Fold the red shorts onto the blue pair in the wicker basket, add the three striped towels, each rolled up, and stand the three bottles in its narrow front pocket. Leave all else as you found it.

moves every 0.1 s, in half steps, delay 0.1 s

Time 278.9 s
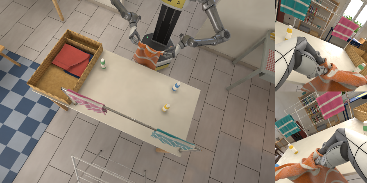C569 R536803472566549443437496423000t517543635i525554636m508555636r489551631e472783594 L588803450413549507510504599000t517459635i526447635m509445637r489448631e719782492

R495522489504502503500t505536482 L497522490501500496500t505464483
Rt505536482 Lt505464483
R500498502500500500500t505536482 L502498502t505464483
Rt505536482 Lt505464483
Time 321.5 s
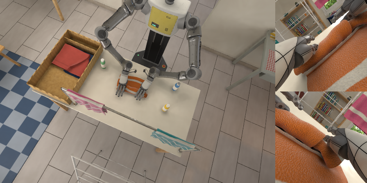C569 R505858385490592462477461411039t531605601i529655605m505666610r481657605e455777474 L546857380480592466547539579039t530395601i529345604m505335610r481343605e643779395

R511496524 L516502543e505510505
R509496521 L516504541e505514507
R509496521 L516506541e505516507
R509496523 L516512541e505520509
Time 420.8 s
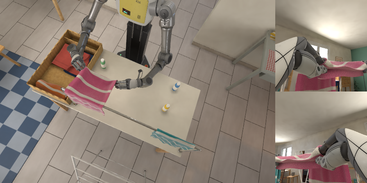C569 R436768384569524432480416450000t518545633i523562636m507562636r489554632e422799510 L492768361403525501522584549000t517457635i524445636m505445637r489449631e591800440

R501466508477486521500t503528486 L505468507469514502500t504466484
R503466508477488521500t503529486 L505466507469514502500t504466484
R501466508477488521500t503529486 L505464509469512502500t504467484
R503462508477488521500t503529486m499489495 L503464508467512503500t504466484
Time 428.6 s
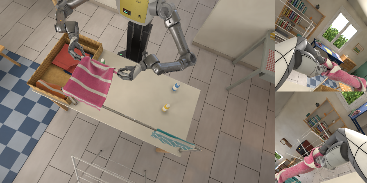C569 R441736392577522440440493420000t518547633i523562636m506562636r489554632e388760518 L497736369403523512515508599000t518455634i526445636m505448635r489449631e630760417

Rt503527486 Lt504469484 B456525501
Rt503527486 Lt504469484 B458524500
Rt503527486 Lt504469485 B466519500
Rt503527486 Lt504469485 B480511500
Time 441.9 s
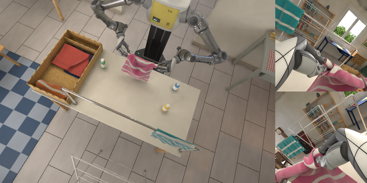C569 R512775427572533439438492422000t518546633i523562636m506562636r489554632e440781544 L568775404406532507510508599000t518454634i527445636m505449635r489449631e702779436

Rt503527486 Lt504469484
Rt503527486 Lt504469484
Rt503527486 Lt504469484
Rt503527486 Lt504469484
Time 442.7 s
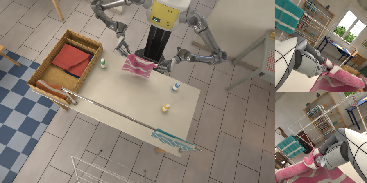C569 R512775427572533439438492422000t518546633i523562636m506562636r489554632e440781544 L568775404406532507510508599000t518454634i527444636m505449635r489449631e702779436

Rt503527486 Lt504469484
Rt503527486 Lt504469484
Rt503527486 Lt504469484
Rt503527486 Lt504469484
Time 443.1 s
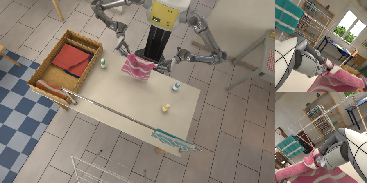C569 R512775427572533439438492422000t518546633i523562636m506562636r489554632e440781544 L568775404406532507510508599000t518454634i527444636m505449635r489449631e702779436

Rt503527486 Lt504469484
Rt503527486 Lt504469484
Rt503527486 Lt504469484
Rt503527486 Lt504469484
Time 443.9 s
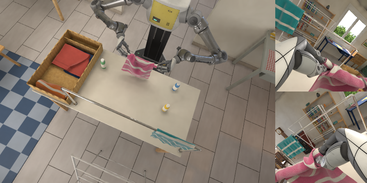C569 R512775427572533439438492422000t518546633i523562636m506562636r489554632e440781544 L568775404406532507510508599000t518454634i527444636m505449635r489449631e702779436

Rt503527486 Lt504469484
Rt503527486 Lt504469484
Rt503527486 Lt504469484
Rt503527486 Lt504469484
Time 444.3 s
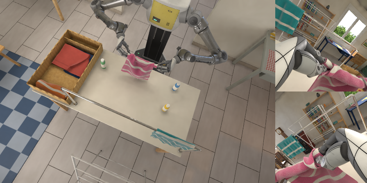C569 R512775427572533439438492422000t518546633i523562636m506562636r489554632e440781544 L568775404406532507510508599000t518454634i527444636m505449635r489449631e702779436

Rt503528486 Lt504469484
Rt503528486 Lt504469484
Rt503527486 Lt504469484
Rt503527486 Lt504469484
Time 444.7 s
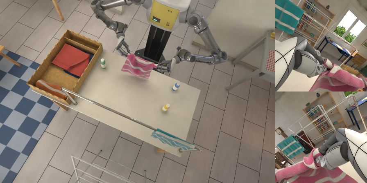C569 R512775427572533439438492422000t518546633i523562636m506562636r489554632e440781544 L568775404406532507510508599000t518454634i527444636m505449635r489449631e702779436

Rt503527486 Lt504469484
Rt503528486 Lt504469484
Rt503528486 Lt504469484
R498500500t503527486 L500500500t504469484
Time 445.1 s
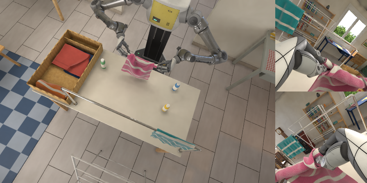C569 R512775427572533439438492422000t518546633i523562636m506562636r489554632e440781544 L568775404406532507510508599000t518454634i527444636m505449635r489449631e702779436

R495506491500500502500t503527486 L497504490500502498500t504469484
R491512480501500504500t503528486 L493512479499502496500t504469484
R485518465503500505500t503528486 L487520466499502494500t504469484
R482526457505498507500t503527486 L484528457499502492500t504469484
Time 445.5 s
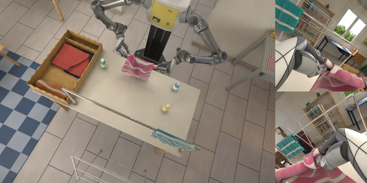C569 R511778423572535439438492422000t518546633i523562636m506562636r489554632e440780541 L566778400406534508511508599000t518454634i527444636m505449635r489449631e700778433

R480530455505498507500t503527486 L482530453499500492500t504469484
R482532459505498507500t503527486 L482532455499500490500t504469484
R481534461505500507500t503528486 L484532459499502490500t504469484
R481534461505500507500t503528486 L485534462499502490500t504469484
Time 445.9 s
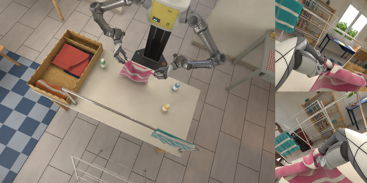C569 R506785413571540442440492421000t518546633i523562636m506562636r489554632e439778534 L562785390409540509513508599000t518454634i527444636m505449635r489449631e695776427

R483536461507500507500t503527486 L486536460499500490500t504469484
R485538462507500507500t503527486 L486538460499498490500t504469484
R483540463507500507500t503527486 L485540462501500490500t504469484
R483540465507502507500t503528486 L487540464501500490500t504469484
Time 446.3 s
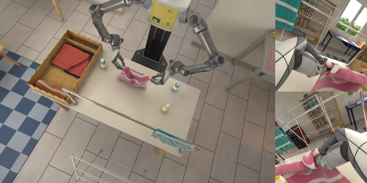C569 R503794404569547445440493420000t518546633i523562636m506562636r489554632e440777526 L558794381412547510514506599000t518454634i527444636m505449635r489449631e690775422

R485540465507502507500t503528486 L487540464501498490500t504469484
R485540464507502507500t503527486 L487542464499498490500t504469484
R483540463507502507500t503527486 L487540462499498490500t504469484
R483540463507502507500t503527486 L485540462501498490500t504469484
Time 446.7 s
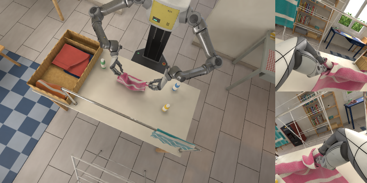C569 R499803395566553447440495420000t518546633i523562636m506562636r489554632e441778519 L555804373416553510514505599000t518454634i527444636m505449635r489449631e683775418

R483540463507502507500t503528486 L485540464501498490500t504469484
R483540465507502505500t503528486 L487540464499498490500t504469484
R485540465507502505500t503527486 L487542464499498490500t504469484
R485540465507502507500t503527486 L487540464499496490500t504469484
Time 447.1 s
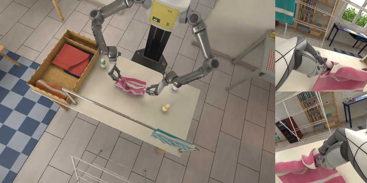C569 R495813387564558449440497420000t518546633i523562636m506562636r489554632e443777511 L551813364419558510514503599000t518454634i527444636m505449635r489449631e676775414

R485542465507504507500t503527486 L487540464501496490500t504469484
R483542465507504507500t503528486 L487542464501498490500t504469484e455490477
R485542465507502507500t503528486 L487542464499498490500t504469484e453488477
R483540465507502507500t503527486 L489542464499496490500t504469484e452496481
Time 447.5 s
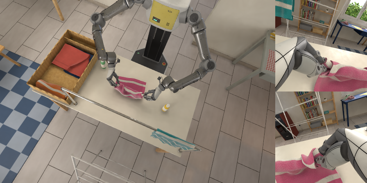C569 R492823378560563452438498421000t518546633i523562636m506562636r489554632e447777502 L548823356423563510513501599000t518454634i527444636m505449635r489449631e667774410

R484542467507504507500t503527486e521494452 L489544464501496490500t504469484e450500485
R484542467507504505500t503527486e523494453 L489542464501496490500t504469484
R484544467507504505500t503527486 L489542466499496490500t504469484
R484544467505502507500t503528486 L489544466499498490500t504469484
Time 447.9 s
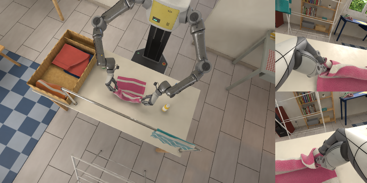C569 R489833370557568454437501422000t518546633i523562636m506561636r489554632e452776492 L544833348427568509511499599000t518454634i527444636m505449635r489449631e657774407

R482544469505502507500t503528486 L489544466501498492500t504469484
R484542469505504505500t503527486 L490542468501496492500t504469484
R487534476505504505500t503527486 L493534475499496492500t504469484
R492522487t503527486 L497522481t504469484
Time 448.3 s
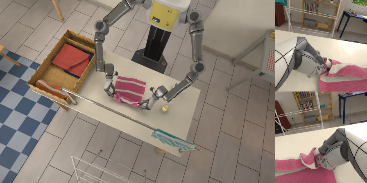C569 R486843363555572457436502423000t518546633i523562636m506561636r489554632e458777484 L541844341431572509510497599000t518454634i527444636m505449635r489449631e645774405

R495508495t503527486 L501510492498498498500t504469484
R498500502500502502500t503527486 Lt504469484
Rt503527486 Lt504469484
Rt503527486 Lt504469484
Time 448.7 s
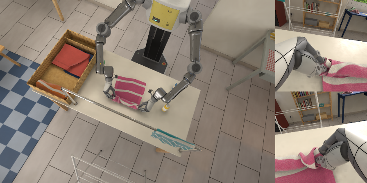C569 R485846361553573457436502423000t518546633i523562636m506561636r489554632e460777482 L541846339432573508509498600000t518454634i527444636m505449634r489449631e643775405

R503496505500500500500t503527486 Lt504469484
Rt503527486 Lt504469484
Rt503527486 Lt504469484
Rt503527486 Lt504469484
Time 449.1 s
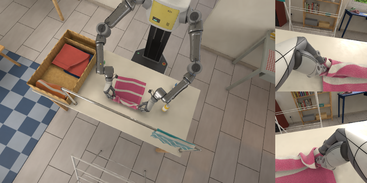C569 R485846361553573457436502423000t518546633i523562636m506561636r489554632e460778482 L541846339432573508509498600000t518454634i527444636m505449634r489449631e643775405

Rt503527487 Lt504469484
Rt502521491i499482493m500491496r500501500 Lt504469484
Rt500506498i501491497m501496498r500505500 Lt504469484
Rt499495501i501499499m501500499r500508500 Lt504469484
Rt499493501i501500499 Lt504469484
Rt499493501m500500499 Lt504469484
Rt499495501i500499499 Lt504469484
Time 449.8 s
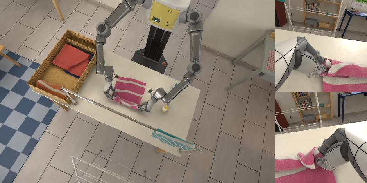C569 R485846361553573457436502423005t517541634i525562636m507562635r489561631e460777482 L541846338432573508509498600000t518454634i527444636m505449634r489449631e643775405

Rt499492500i500504499m500504500r500504500 Lt504469484
Rt499493500 Lt504469484
Rt499493500i500506500 Lt504469484
Ri500505501r500502500 Lt504469484
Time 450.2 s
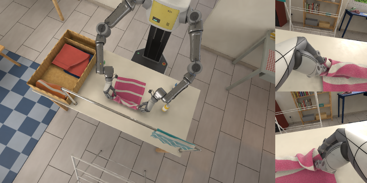C569 R485846361553573457436502423014t516535634i525564634m507565635r489565631e460777482 L541846338432573508509498600000t518454634i527444636m505449634r489449631e643775405

Rt500498500i500505501 Lt504469484
Rt501507499i500499500m500498500r500496500 Lt504469484
Rt501513497i499494499m500497499 Lt504469484
Rt502519495i499490497m500495498 Lt504469484
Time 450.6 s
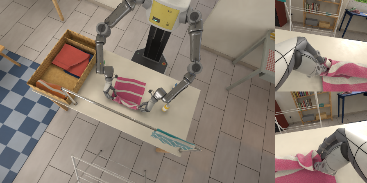C569 R485846361553573457436502423014t516535634i525567635m507565635r489564632e460777482 L541846338432573508509498600000t518454634i527444636m505449635r489449631e643775405

Rt501514495 Lt504469484
Rt500506498i500497499r500499500 Lt504469484
R499496506t499501500i500499500m500499500 Lt504469484
R493496509t499499500 Lt504469484
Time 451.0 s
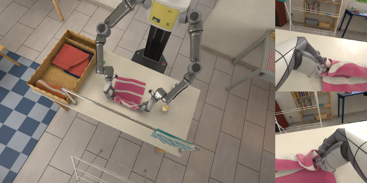C569 R485846361553573457436502423001t518545631i524563634m507562634r489561631e459777482 L541846338432573508509498600000t518454634i527444636m505449635r489449631e643775405

R488496510t499498501i500500501r500499500 Lt504469484
R488494512t499497501m500500501r500498500 Lt504469484
R486490514t499497502i500501501m500501501 Lt504469484
R486488514t499493502i501503501m500504501r500506500 Lt504469484
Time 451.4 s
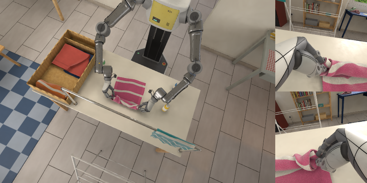C569 R481845363553573457436502423004t517542632i524563635m507562635r489560631e458777484 L541846338432573508509498600000t518454634i527444636m505449635r489449631e643775405

R486488514 Lt504469484
R484486514i500502500 Lt504469484
R486484516 Lt504469484
R488480516 Lt504469484
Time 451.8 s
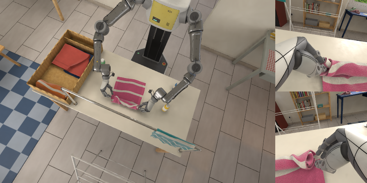C569 R477843365553573457436502423013t516536634i525566635m507565635r489566631e455776487 L541846338432573508509498600000t518454634i527444636m505449635r489449631e643775405

R490474513 Lt504469484
R494466511 Lt504469484
R496456512 Lt504469484
R498450512 Lt504469484
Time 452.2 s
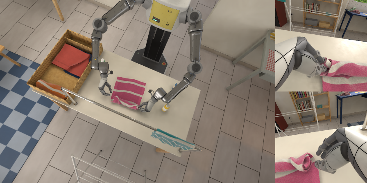C569 R474837367553573457436501423014t516536634i525566635m507565635r489566632e451771490 L541846338432573508509498600000t518454634i527444636m505449634r489449631e643775405

R501452510 Lt504469484
R503462508 Lt504469484
R505476505502500500500 Lt504469484
Lt504469484
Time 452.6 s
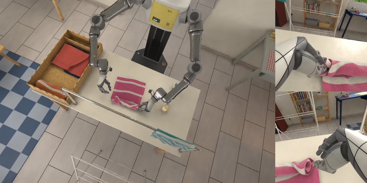C569 R474829368553573457436502424014t516536634i525566635m507565635r489566632e448766491 L541846338432573508509498600000t518454634i527444636m505449634r489449631e643775405

Lt504469484
Lt504469484
Lt504469484
Lt504469484
R503498505 Lt504469484
R505498505 Lt504469484
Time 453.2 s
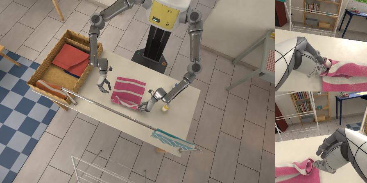C569 R474828368553573457436502424014t516536634i525566635m507565635r489566632e448766491 L541846338432573508509498600000t518454634i527444636m505449634r489449631e643775405

Lt504469484
R504496503 Lt504469484
Lt504469484
Lt504469484
Lt503472486i494520491m501508496r500499500
Lt501484493i496511495m501501498r500495500
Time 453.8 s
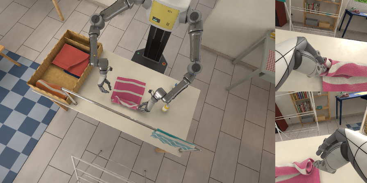C569 R474828368553573457436502424014t516536634i525566635m507565635r489566632e448766491 L541846338432573508509498600000t518454634i527444636m505449635r489449631e643775405

Lt500500499i498499499m501493500r500492500
Lt499507501i500495499m500490501r500492500
Lt499508501i498496498m500489501r500493500
Lt498510502m500489502
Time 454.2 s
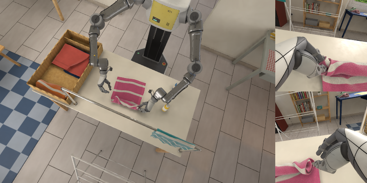C569 R474828368553573457436502424014t516536634i525566635m507565635r489566632e448766491 L541846338432573508509498600000t518454633i526437636m506445633r489441631e643775405

Lt498511502m500490503
Lt499508501m501492503
Lt498510500i499499499m501490502r500496500
hold
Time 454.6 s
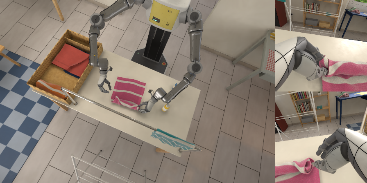C569 R474828368553573457436502424014t516536634i525566635m507565635r489566632e448766491 L541846338432573508509498600011t516463634i525436635m506436635r489438631e643775405

Lt499507500i500497499m500493501
Lt500501500i501496501m500500499
Lt501490498i500501500m500505498r500503500
Lt502480495i499507499m500508498
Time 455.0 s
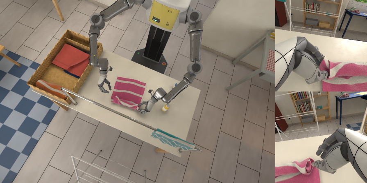C569 R474828368553573457436502424014t516536634i525566635m507565635r489566632e448766491 L541846338432573508509498600021t516468634i524433634m507429635r489434631e643775405

Lt503472490i499514495m499510497
Lt502478491
L503496505t500487495i499508497m500503499r500501500
R503494505 L508494503t500493497i499506498r500502500
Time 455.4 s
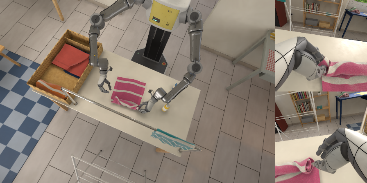C569 R474828368553573457436502424014t516536634i525566635m507565635r489566632e448766491 L541846338432573508509498600000t518453630i525438634m506438633r489437631e643775405

R503492505 L512492504t499498499i499504499m500500501
R505488505 L516490502t499501501i499503500m500499501r500502500
R505486505 L520488501t499503502i500502500
R505484505 L520484501t499504502i500501500m500499501
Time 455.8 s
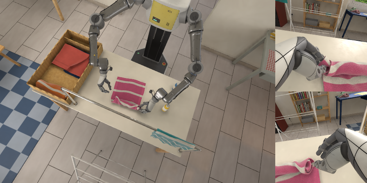C569 R474827369553573457436502424014t516536634i525566635m507565635r489566632e447765492 L544845338432573508509498600001t518454631i524438634m506438634r489439631e646774405

R503484505 L518482503t499503501r500501500
R503484507 L518478503t499503501r500502500
R505482507 L518474503i500499501
R505476507 L513468506t499502501
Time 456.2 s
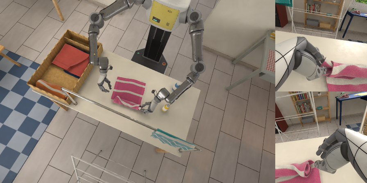C569 R475824369553573457436502424014t516536634i525566635m507565635r489566632e446763493 L548842337432573508509498600005t517458633i525438634m506437635r489441631e651772405

R503472508 L511462508
R505466511 L507454509t499504500i500498500m500499500r500494500
R504464513t499497500i500503500m500503500r500503500 L507444509t499505500i500497500m500497500r500491500
R506460515t499493500i500506500m500507500r500507500 L507438511t499508500i500493500m500494500r500491500
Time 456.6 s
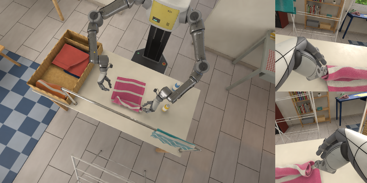C569 R475817371553573457435502424014t516536634i525566635m507565635r489566632e444759495 L550833337432573508509498600009t517462634i525436635m506436635r489439631e655765403

R506460515t499491500i500508500m500509500r500509500 L506438513t498509500i500491500m500491500r500490500
R504460515 L508436513t499509500i500491500m500491500r500491500
R506460515 L510432518
R506460517 L511430520
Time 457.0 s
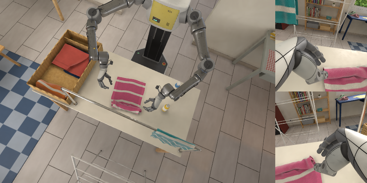C569 R476809374553573457435502424031t515527634i525574635m507575635r489575632e441754497 L552820339432573507509498600030t515472634i525426635m506426635r489426631e661757403

R506460517 L513426522
R503460519 L514426526
R504462517 L513430524
R504470513 L509442520
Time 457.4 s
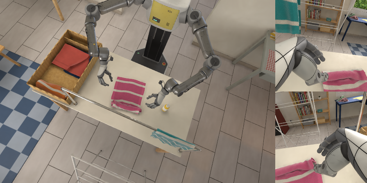C569 R476801377553573457435502424032t515526634i525574635m507575635r489576632e439749501 L554804343432573507509498600033t515474634i525425635m506425635r489425631e668748403

R503480508 L506464515
L503484508
hold
R502498502
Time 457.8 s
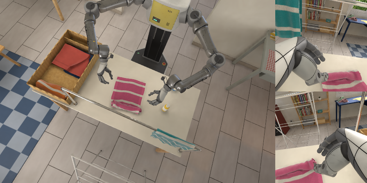C569 R476798378553573457436502424032t515526634i525574635m507575635r489576632e439748501 L555797345432573508509498600033t515474634i525425635m506425635r489425631e670745404

hold
hold
hold
R500498502 L499498504
hold
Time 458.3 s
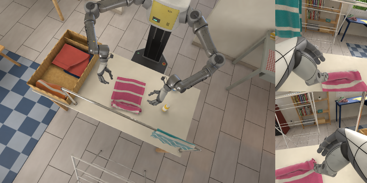C569 R476797378553573457436502424032t515526634i525574635m507575635r489576632e439748501 L555797346432573508509498600033t515474634i525425635m506425635r489425631e670745404

hold
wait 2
L497498506504498503500
L490496511509496509500e490502497
L482494514516492516500e490500497
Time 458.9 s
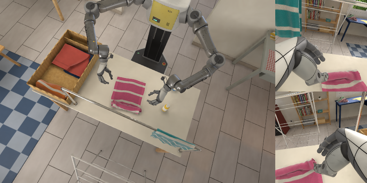C569 R476797378553573457436502424032t515526634i525574635m507575635r489576632e439748501 L555797346431572509508496600033t515474634i525425635m506425635r489425631e669745404

L473492518523490521500e486506496
L467490521529486526500e484508496
L462486523536482533500e479504493
L458484526545478539500e477508493
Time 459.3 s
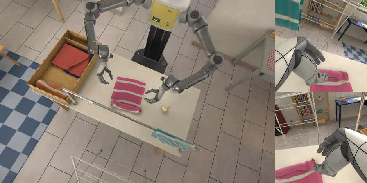C569 R476797378553573457436502424032t515526634i525574635m507575635r489576632e439748501 L547795350418556514501477597033t515474634i525425635m506425635r489425631e667746403

L454480526552474544500e473512492
L452478521558472547500e471510492
L453478518566468548500e469510492
L456480514574466551500e471516494
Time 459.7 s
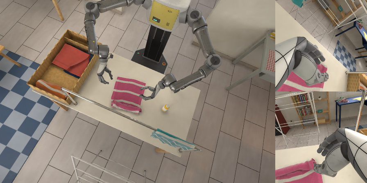C569 R476797378553573457436502424032t515526634i525574635m507575635r489576632e439748501 L536789354403519511497439579033t515474634i525425635m506425635r489425631e662746401

L458480508579462552500e467514493
L464484501585458553500e465512493
L468492497589456553500e468518495
L473500490593454554500e464518495
